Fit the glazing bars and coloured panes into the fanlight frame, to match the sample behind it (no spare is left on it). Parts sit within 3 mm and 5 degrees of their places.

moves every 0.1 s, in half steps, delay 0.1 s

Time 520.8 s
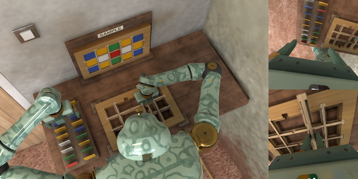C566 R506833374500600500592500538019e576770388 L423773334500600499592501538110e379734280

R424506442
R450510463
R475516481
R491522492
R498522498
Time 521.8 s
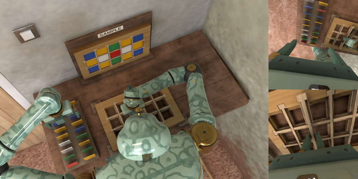C566 R495839366500600500592500538019e562775389 L423773334500600499592500538110e379734279

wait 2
R502500500500502500500
R502502500
R500506498502502500500
R500508498
R500510498
R500510500
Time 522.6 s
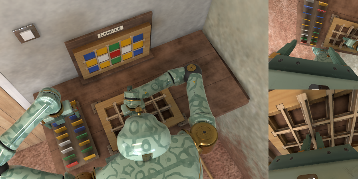C566 R495841366500600501593500537019e562776388 L423773334500600499592500538110e379734279

R500510500
R500510500
R500510498
R502510498
R500510500
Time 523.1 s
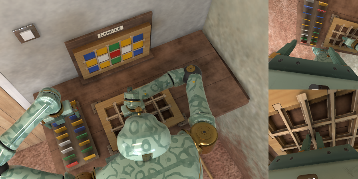C566 R495844365500600501593500537019e562778388 L423773334500600499592500538110e379734279

R500510500
R500508500
R500508500
R500506498
hold
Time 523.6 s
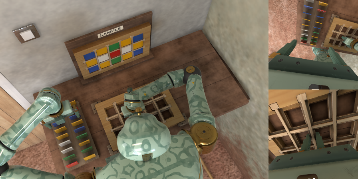C566 R495846366500600501593500537019e562780388 L423773334500600499592500538110e379734279

hold
hold
R500500500500500500513
hold
hold
hold
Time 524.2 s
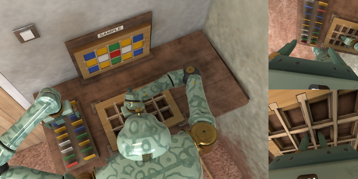C566 R495846366500600501593500537032e562780388 L423773334500600499592500538110e379734279

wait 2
R502494500 L500496498
R502484500e500480498 L500486498e506478493
R500472498e500466492 L502472498e509460487
R500460498502500500500e500458488 L503458496502500500500e511448488
R501450496e502454488 L501450496e511444488
R500448500e504452489 L500448498e511444488
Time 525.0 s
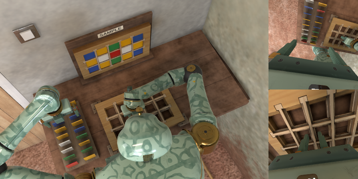C566 R495840366500600501593500537032e562771386 L423767333500600500592500538110e381724277

R500450500e504452489 L500450500e510446492
R500454500e502454488 L500454498e509450494
R500456498e502454488 L500456498e509450494
R500456500e502454488 L500456500e507450493
R500456500e502454488 L502456500e507450495
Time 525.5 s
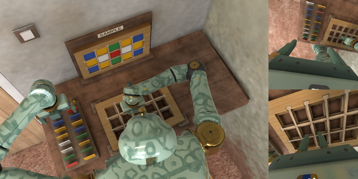C566 R495828365500600501593500537032e563761384 L423755333500600500592500538110e383713275

R500454500e502452490 L502456500e507450495
R500456498e502454490 L500456500e507450493
R500456500e502454490 L500456500e507450493
R500456500e502454490 L500454500e507450495
R500454498e502454490 L500454500e507450495
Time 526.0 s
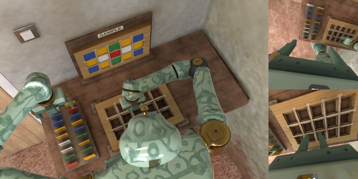C566 R495815366500600501593500537032e564747380 L423743333500600500592500538110e386698273

R500458498e502456492 L500456500e507450495
R500466500e500460492 L500466500e505456497
R500478500e500470492 L500478500e502464498
R500490500498500500500
hold
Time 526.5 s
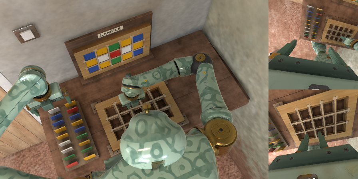C566 R495807366500600501593500537032e564738378 L423734334500600500592500538110e387688273

R502498500500500500500
R500496500 L500496500500500500500
hold
R500498498
B499494503
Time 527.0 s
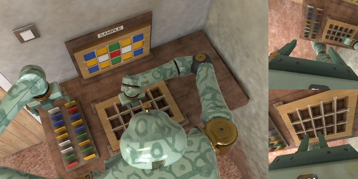C566 R495807366500600501593500537032e564738378 L423734334500600500592500538110e387688273

B498485508
B498474514
B497464519
B496456523
B495450526
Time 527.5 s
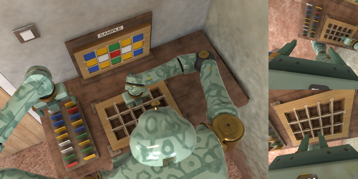C566 R502807368500600501591499541032e572738385 L431734333500600500591500542110e401688270

B496448527
B496449527
B496452525
B496457523
B497464519
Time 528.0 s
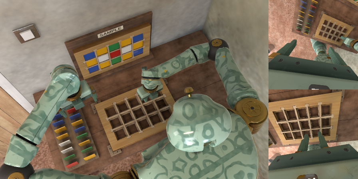C566 R517807375500600501587500550032e585738398 L451734334500600500586500550110e425688268

B497474514
B498485508
hold
hold
hold
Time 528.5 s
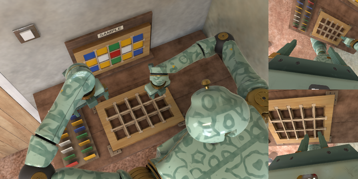C566 R523807378500600501585500553032e588738402 L458734334500600500584500554110e433688267

hold
hold
hold
hold
hold
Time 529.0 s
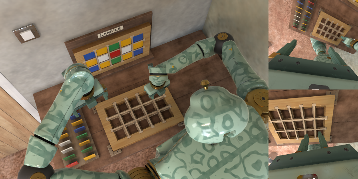C566 R523807378500600501585500553032e588738402 L457734334500600500584500554110e432688267

hold
hold
R513494509500500500540 L496516499500500500462
R525488517 L488538500
R546480534 L477570502
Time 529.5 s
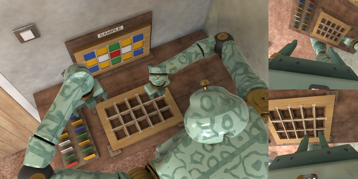C566 R524806379500600501585500553064e591737403 L457736334500600500584500554075e431690267

R564474548 L469596502
R576470558 L466614495
R582468559 L466620485
R580468559 L470622476502500500500
R573470551 L474620466505500503500
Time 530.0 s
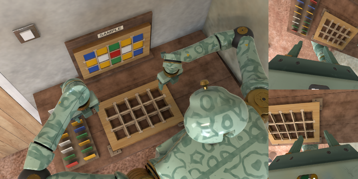C566 R540800391499600501585500553072e609732405 L450760333500600499585500553072e427703265

R555476540 L478616459515504509500
R538484526 L479614453524506513500
R518492514 L482612447535508517500
L483608443540510522500
L490596439542512523500
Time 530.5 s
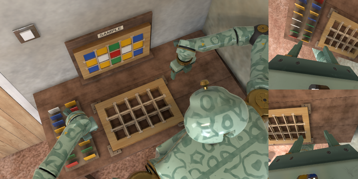C566 R552795400500600500585500553072e623727403 L444794321491598518587499550072e427724242

L494588438541510520500
L498578438535510517500
L499570443529508516500
L500566447527508516500
L501570455524506513500
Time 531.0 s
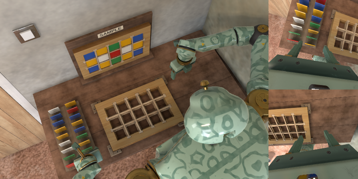C566 R552795400500600500585500553072e623727403 L443815306478585548591499542072e435728223

L501572465520506510500
L501558486513506507500
L500536500
L499516506
hold
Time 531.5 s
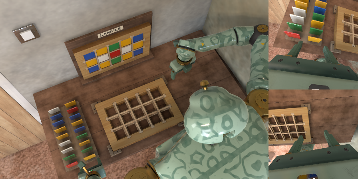C566 R552795400500600500585500553072e623727403 L443830300475577559592500539072e432733228

R502498498
hold
hold
R500500500
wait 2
L498506508e499508506
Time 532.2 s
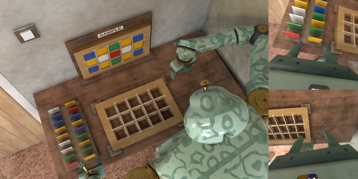C566 R552795400500600500585500553072e623727403 L443830301475577559592500539072e432733228

L498514520e495518515
L496522528500498498500
L494524531
L493522525
L497516514
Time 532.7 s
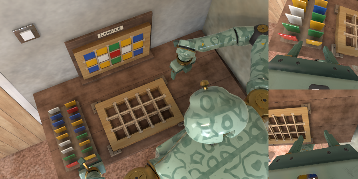C566 R552795400500600500585500553072e623727403 L441835306475577559592500539072e430738235

L499508506
hold
hold
L500500500500500500473
hold
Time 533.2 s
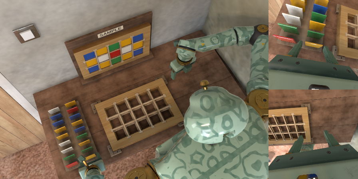C566 R552795400500600500585500553072e623727403 L441836308475577559592500539068e430739236

hold
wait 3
L500490498
L502476500
L502452502
L501430504499496496500
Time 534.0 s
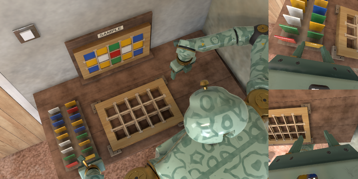C566 R552795400500600500585500553072e623727403 L441833308475577559592500539055e431736233

L505422515495484485500
L514426529489474473500
L524440544484462460500
L532454553479454451500
L538470557478450447500
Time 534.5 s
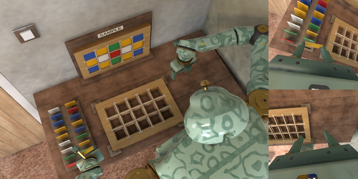C566 R552795400500600500585500553072e623727403 L444816315482586547579485559055e430731234

L540482557479448445500
L540492557479448445500e478498589
L541500559477450444500
L541510559479450445500
L541522559479448445500
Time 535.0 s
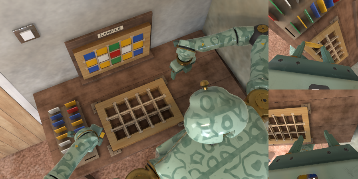C566 R552795400500600500585500553072e623727403 L454813330510596526533472590055e424732256

L541534559479448445500
L541542561479448445500
L539552561480450447500
L535562558481452451500
L528566544486462460500
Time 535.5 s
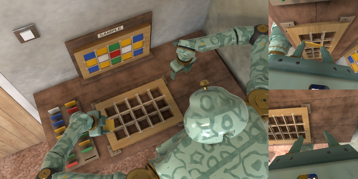C566 R552795400500600500585500553072e623727403 L464823346545587520478489597055e427743275

L519562528491472472500
L510548512495484485500
L504532503
hold
L501504496
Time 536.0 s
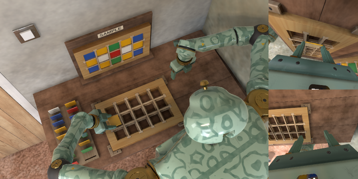C566 R552795400500600500585500553072e623727403 L467836352556579523461501592055e431752280

hold
L500500498
hold
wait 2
L500502500
L502506502
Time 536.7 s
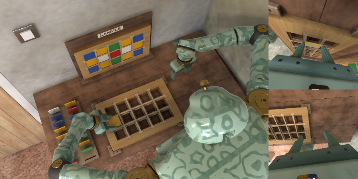C566 R552795400500600500585500553072e623727403 L467836352556580523461500592055e431752280

L503510505500502500500
L505514505
L506514501
L504512499
L502508500
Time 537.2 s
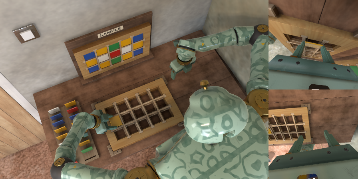C566 R552795400500600500585500553072e623727403 L468839353556580523462501592055e433754281

L502506500
hold
L502500500500500502510
L502500500500500502509
L502500500500500500500
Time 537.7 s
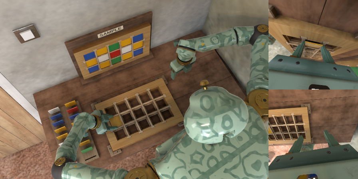C566 R552795400500600500585500553072e623727403 L468840353556580523462501592064e433755282

L500500500
hold
hold
L500488498
L497472495502502502500
L487448485504510511500
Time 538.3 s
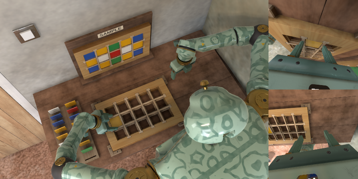C566 R552795400500600500585500553072e623727403 L469839353556580523462500592064e432753281

L476434467508520520508
L459426443515534536500
L442430423519544547500
L434440413522552553500e479432410
L430452410521554557500
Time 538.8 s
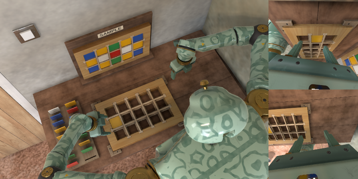C566 R552795400500600500585500553072e623727403 L459822340537590521489482598072e425737264

L430464410521556557500
L428474412521556557500
L428488412523556558500
L430500412523554558500
L432512413521554557500
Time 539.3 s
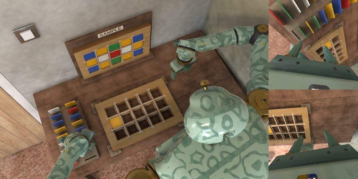C566 R552795400500600500585500553072e623727403 L441815317501595531549472583072e429730234

L433522417521552557500
L441530429520546553500
L449534437517542546500
L457540451515536538500
L466548467511528527500
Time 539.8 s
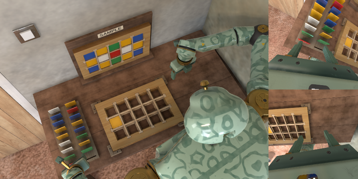C566 R552795400500600500585500553072e623727403 L426822298477582552586492550072e437727219

L476554487506520520500
L483550505504510511500
L490542518
L494528519
L497516514
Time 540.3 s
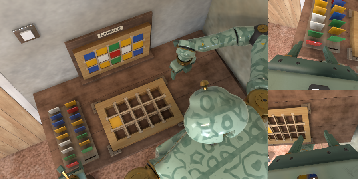C566 R552795400500600500585500553072e623727403 L421835298475577559592500539072e432732228

L497506505
hold
hold
hold
hold
L502500500500500500473
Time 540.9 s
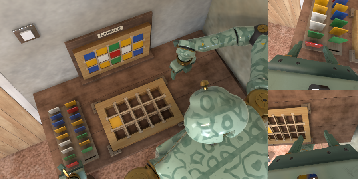C566 R552795400500600500585500553072e623727403 L420836299475577559592500540072e432732229

hold
hold
L500500500
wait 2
L500490500
L500478500
L500454500
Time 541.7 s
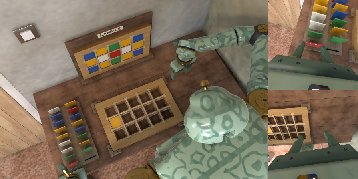C566 R552795400500600500585500553072e623727403 L420836299475577559592500540055e432732229

L505434505498498498500
L519428518498490489500e518476463
Re500496502 L533432531495482483500e507478485
L552444547489472473500
L575458562483464462500
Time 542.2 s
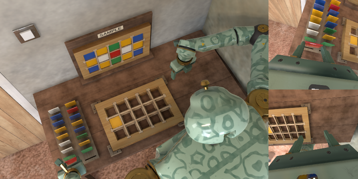C566 R553795399500600500585500553072e623727403 L425819303476581554587494548055e435726221

L591464575481458453500
L599472577480456449500
L602482580480454449500
L602490582480452449500
L602500582480452449500
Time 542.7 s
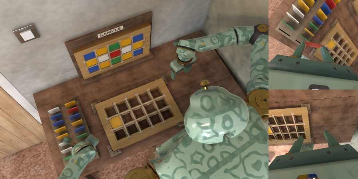C566 R552795400500600500585500553072e623727403 L448812323496594533555474579055e427735245

L602508582480452449500
L602516580480454449500e502532621
L602522582481454451500e510530612
L598532581481454451500
L596540579481454451500
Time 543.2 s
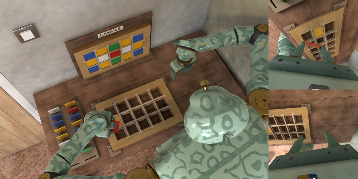C566 R552795400500600500585500553072e623727403 L474816344527594520506478597055e428743276

L591548575483456454500
L585552574484458458500
L571554563487464465500
L550556545491474474500
L526548524497484485500
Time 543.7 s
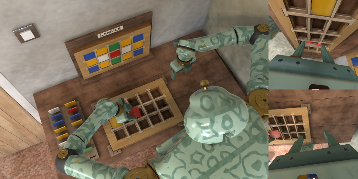C566 R552795400500600500585500553072e623727403 L496829363553582520467499594055e439759292

L509538508
L498522500
hold
hold
hold
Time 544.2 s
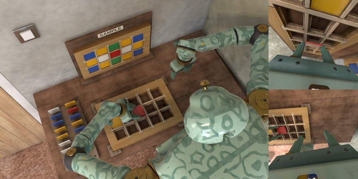C566 R552795400500600500585500553072e623727403 L498835365556580522462501593055e441762293

hold
L498504500500500498500
L498510500
L500514500500500498500
L500514502502500498500
L502514502
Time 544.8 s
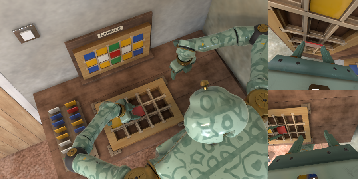C566 R552795400500600500585500553072e623727403 L498837365557579522462501593055e442764292

L504514501
L504512501
hold
L502502498
L500502498500500500510
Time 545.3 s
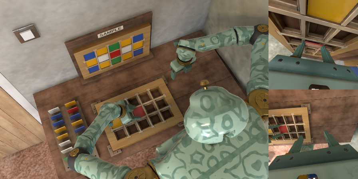C566 R552795400500600500585500553072e623727403 L498840366557579523462501593055e443766293

L500502498500500500509
hold
hold
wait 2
L500488500
L496472497500502502500
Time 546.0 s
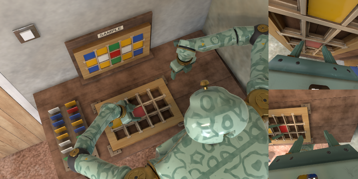C566 R553795400500600500585500553072e623727403 L498840365557579523462501593064e443765293

L485448485504510509500
L469434469508520520508
L447428449515532536500
L428430430521544549500
L416440420521552555500
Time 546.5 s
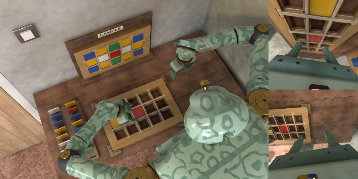C566 R552795400500600500585500553072e623727403 L490826358545587521479487597072e432751285

L413452417521554557500
L412464419523554558500
L410476419523556560500
L410488421523556560500
L412500421523554560500
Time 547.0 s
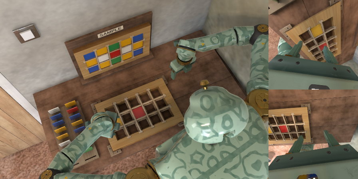C566 R552795400500600500585500553072e623727403 L468816337509596527537472588072e426740262

L412512421523554560500
L413522423523552558500
L417534426523550556500
L424544434522548553500
L440554453516538542500
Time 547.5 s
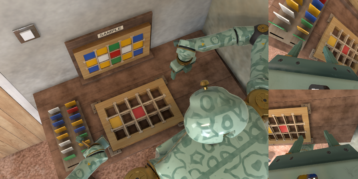C566 R552795400500600500585500553072e623727403 L446821318480585550583488554072e430736235

L458560477511526529500
L475556503505514515500e495524525
L486546518
L492530519
L496518511
